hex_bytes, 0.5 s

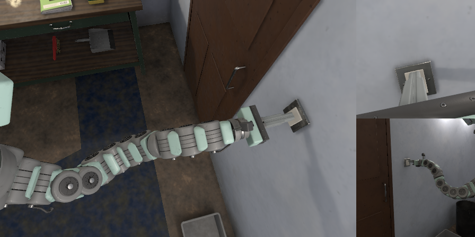R 364 601 248, 97 0 25, 25 0 -97, 0. Base. Camera 1916, 4 93 37, 100 -4 0

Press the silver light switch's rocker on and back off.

8057F74ED80881080467E800800800
